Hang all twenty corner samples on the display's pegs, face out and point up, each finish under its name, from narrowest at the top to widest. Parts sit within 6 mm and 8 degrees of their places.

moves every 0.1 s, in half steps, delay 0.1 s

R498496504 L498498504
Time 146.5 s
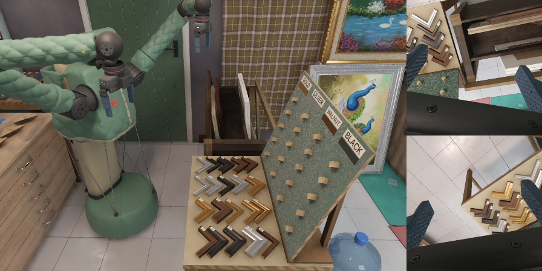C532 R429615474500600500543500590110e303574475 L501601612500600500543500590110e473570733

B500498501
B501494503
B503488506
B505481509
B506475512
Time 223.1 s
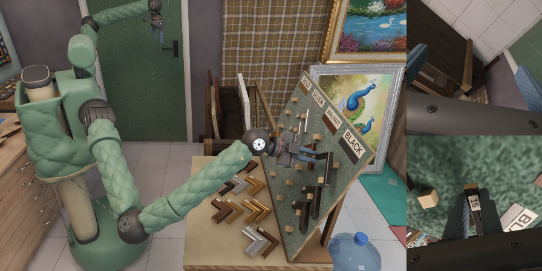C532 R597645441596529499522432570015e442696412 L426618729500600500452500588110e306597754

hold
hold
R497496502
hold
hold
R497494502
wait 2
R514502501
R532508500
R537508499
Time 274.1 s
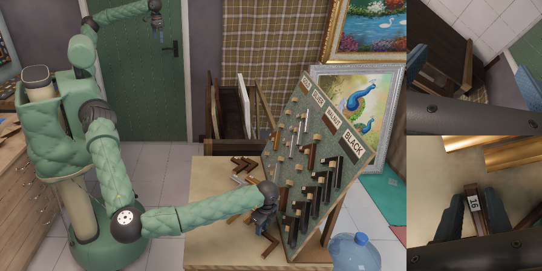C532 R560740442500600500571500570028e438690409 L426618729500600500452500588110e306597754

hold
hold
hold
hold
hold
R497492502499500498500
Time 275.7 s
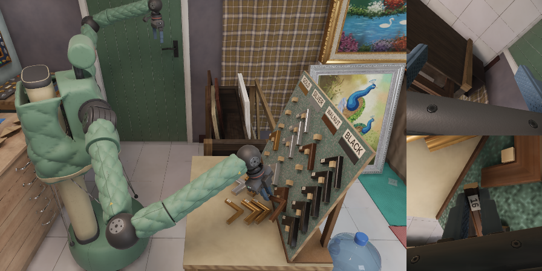C532 R567701455546589499563468570015e433697409 L426618729500600500452500588110e307597754

R545400546500500461500
R545398546500500461500e528468505
R544400544500500461500e527460503
R545398546500500461500e526454501
R545400546500500461500
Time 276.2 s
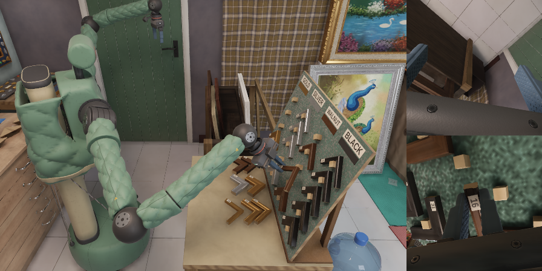C532 R580675467575567499548447570015e439690410 L426618729500600500452500588110e307597754

R545398546499500459500
R546398543499500459500
R546404543499498463500
R541424534499498470500
R533452520499500478500
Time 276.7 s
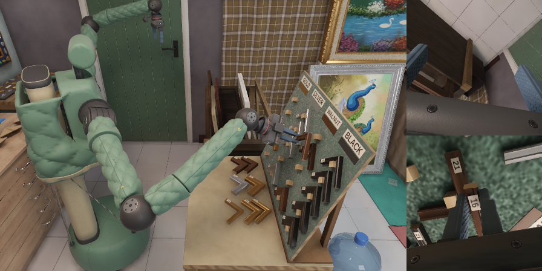C532 R594649479593537499527434571015e447677411 L426618729500600500452500588110e307597754

R518474511499500487500
R502490503
hold
hold
R515500498
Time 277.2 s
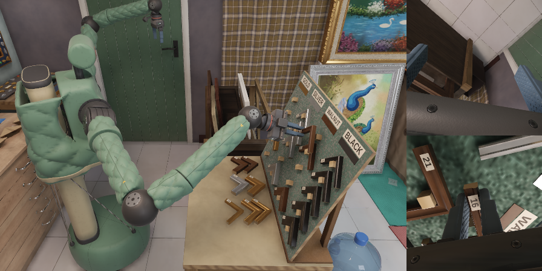C532 R598645481596529499522433571015e450672412 L426618729500600500452500588110e306597754

R534506499
R537508499
R528508500
R514506501
R504506500
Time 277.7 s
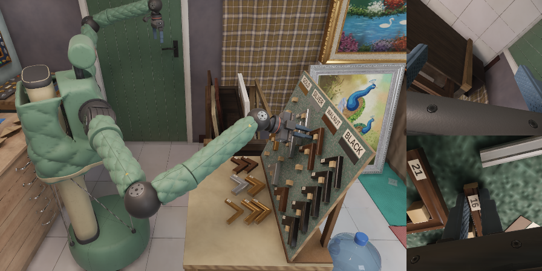C532 R606648481595530499522433571015e452664413 L426618729500600500452500588110e306597754

R498502501
hold
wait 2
R496496500500500500523
hold
hold
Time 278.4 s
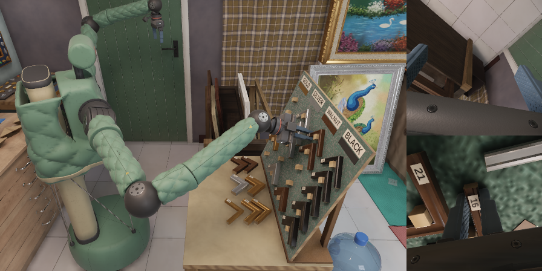C532 R606649481595530499522433571015e452664413 L426618729500600500452500588110e306597754

hold
hold
hold
R485492502501500502500
R463486501501500506500
R442500508500500516500
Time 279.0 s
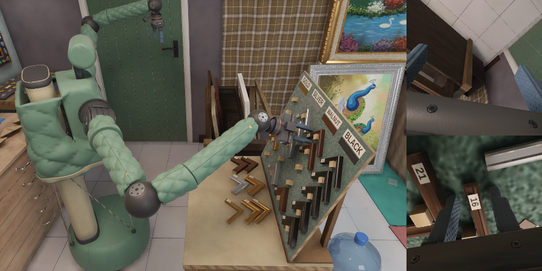C532 R605649481595530499522433571038e452665413 L426618729500600500452500588110e306597754

R426534524500500528500
R424564537500500535500e496498498
R431580545501500537500
R436590549500500539500
R437590546500500539500
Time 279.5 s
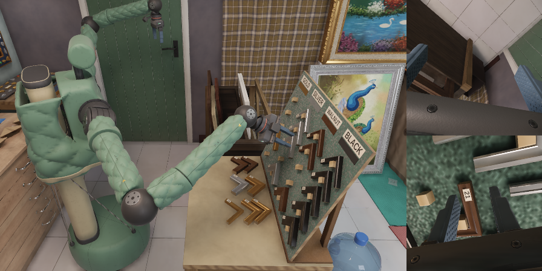C532 R586663489583556499540441570038e450671412 L426618729500600500452500588110e307597754

R435590547500500539500
R437588546502500538500
R435588547502500538500
R434586545500500539500
R432582546500500539500
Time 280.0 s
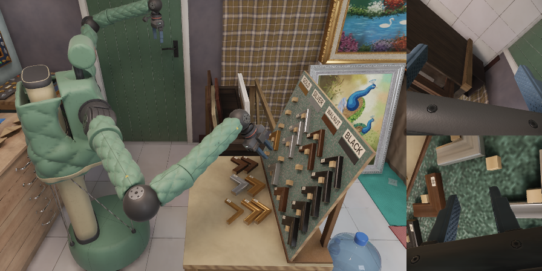C532 R571686501560580499557457570038e451667412 L426618729500600500452500588110e307597754

R432582546502500538500
R430584547503500540500
R432580546502500538500
R432580546500500539500e542426533
R433580544502500538500
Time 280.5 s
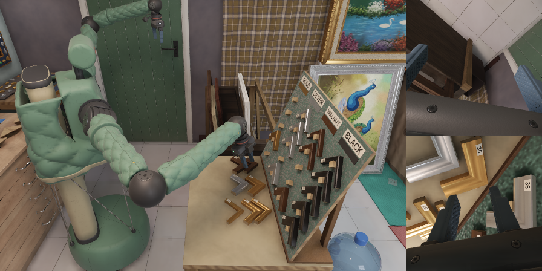C532 R553710514528596500569480569038e457654416 L426618729500600500452500588110e307597754

R440574540501500534500
R456554528501502525500
R472532516500500516500
hold
R496498500501500502500
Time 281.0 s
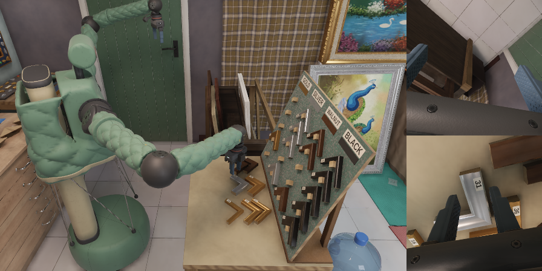C532 R540728522501600500572500569038e466642424 L426618729500600500452500588110e307597754

hold
hold
hold
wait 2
R499496498
hold
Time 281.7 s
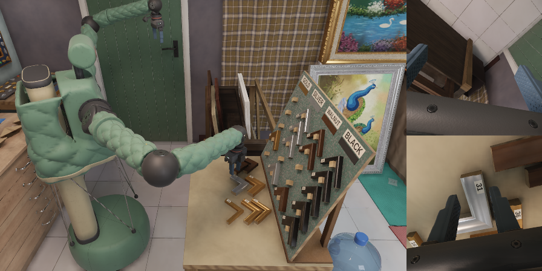C532 R540728522500600500572500569038e466642424 L426618729500600500452500588110e306597754

hold
hold
R497528499500498500505
R497556499
R498552501
R498530501
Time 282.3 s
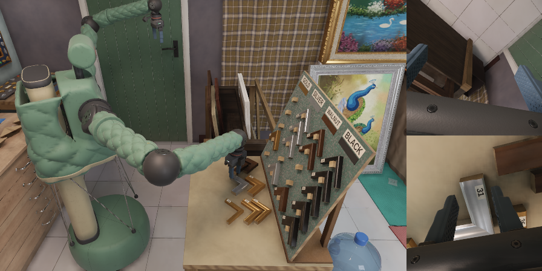C532 R540735522500600500572500570043e468642425 L426618729500600500452500588110e306597754

R497512499
hold
hold
hold
R498496501500500500460
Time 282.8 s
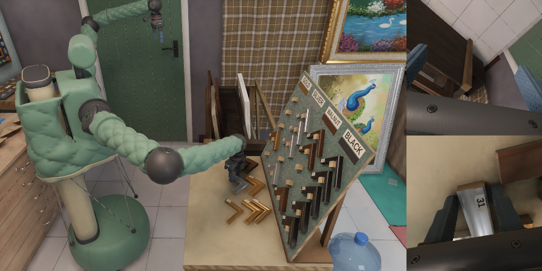C532 R540739522500600500572500570043e469641426 L426618729500600500452500588110e306597754

R498496501500500500460
R497496499500500500460
R497496499500500500465
R497492499499500498500
R498474501500500496500
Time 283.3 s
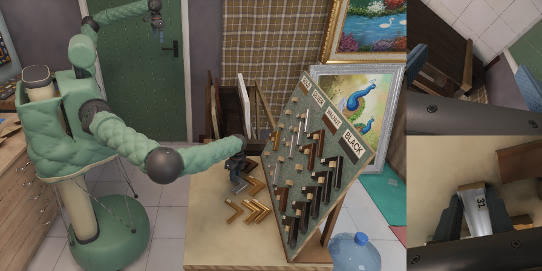C532 R540739522500600500572500570030e469641426 L426618729500600500452500588110e306597754

R501454502500500488500
R513444499500500477500
R526446497500500468500e480520482
R537452497499500463500e485518486
R543458498498500462500e494514494
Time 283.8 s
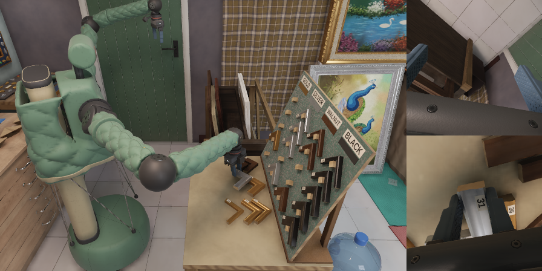C532 R544729522516599500571488570030e463646421 L426618729500600500452500588110e306597754

R546458499498500462500
R545462497498500462500
R547458498500500461500
R545456497500500461500
R545456497500500461500
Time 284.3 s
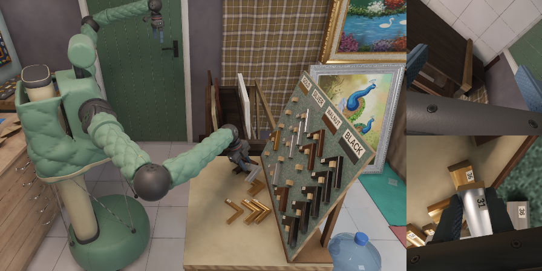C532 R557719521549587499562465570030e460652418 L426618729500600500452500588110e306597754

R544456495498500462500
R542454496498500462500
R540454497500500461500
R541454499500500461500
R540454497500500461500
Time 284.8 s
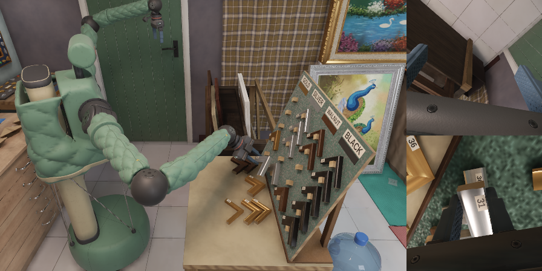C532 R569708520577564499546445570030e458655416 L426618729500600500452500588110e307597754

R540452497498500462500
R538456498499500463500
R531466498499500470500
R522478499499500478500
R511486498
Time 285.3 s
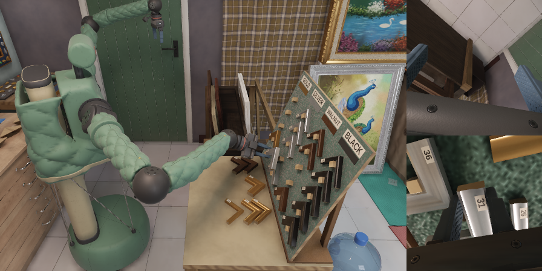C532 R581697520594535499525434570030e459653418 L426618729500600500452500588110e306597754

R502494499500500496500
hold
hold
R514500501
R533506501499500503500
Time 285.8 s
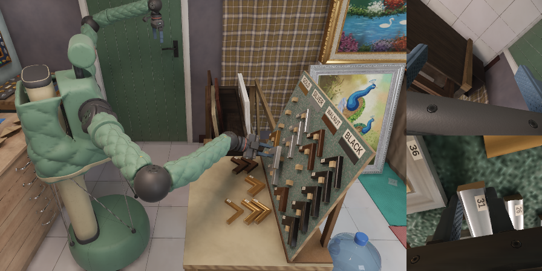C532 R583696520596529499521432571030e461651419 L426618729500600500452500588110e306597754

R535508500
R528508500
R516508500
R504506500
hold
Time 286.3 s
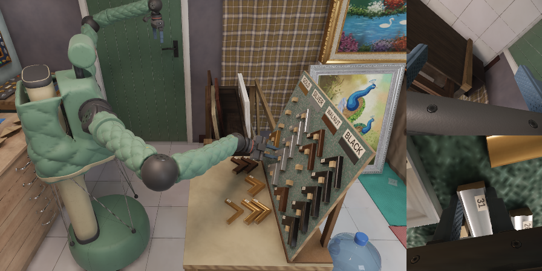C532 R591700520595530499522433571030e466645423 L426618729500600500452500588110e306597754

hold
hold
R498496501500500500511
hold
hold
hold
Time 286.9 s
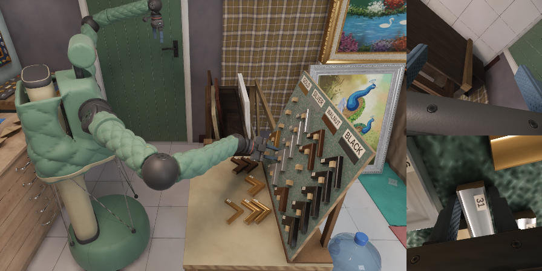C532 R591700520595530499522433571041e466645424 L426618729500600500452500588110e306597754

R493494500
R475490501499498503500
R454488497501500509500
R438496485500502521500
R434510474500500532500
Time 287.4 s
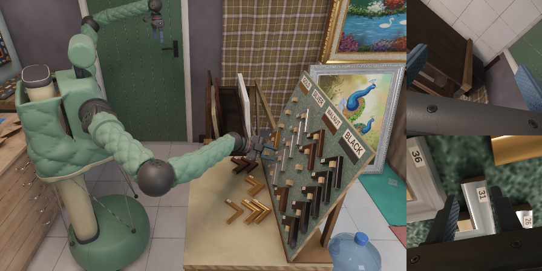C532 R585699519594535499526434571041e463649420 L426618729500600500452500588110e306597754

R436522465501500537500
R439530459499500538500
R443534457500500539500
R443534457502500538500
R444530459501500537500
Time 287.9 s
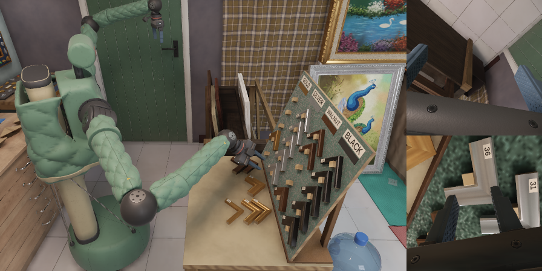C532 R566708508573568500549448570041e446676410 L426618729500600500452500588110e307597754

R441530458499500538500e477532492
R440530456500500539500e476526491
R439530455500500539500e477526492
R440526456499502538500e484518496
R440526456499502538500e483514494
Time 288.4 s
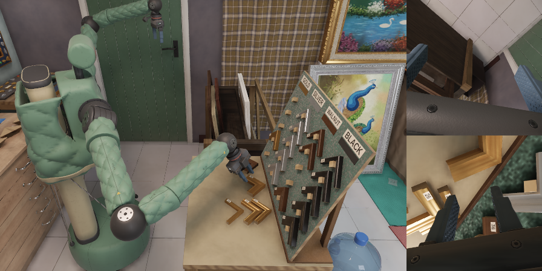C532 R552716497548588500562466571041e439686408 L426618729500600500452500588110e307597754

R439526455500502539500e483514494
R439526455500500539500e486510496
R438526457499500538500e485506495
R439526459499502538500
R453526467499502531500
